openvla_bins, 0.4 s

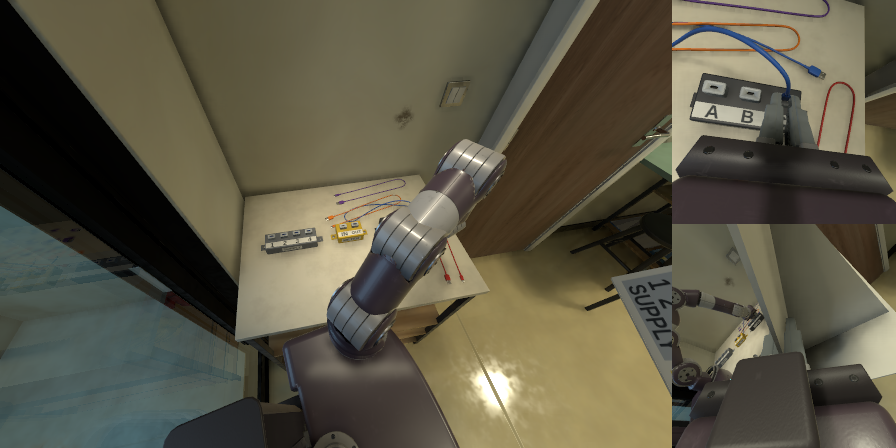R 584 358 225, 11 -63 77, 85 46 26, 7. L 285 -29 869, -11 -12 99, 98 -16 9, 10. Base. Head 70 52. Camera 735, 0 -62 -79

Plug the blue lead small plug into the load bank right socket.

128 128 128 128 128 128 0 130 132 134 127 126 131 0 128 128 128 128 128
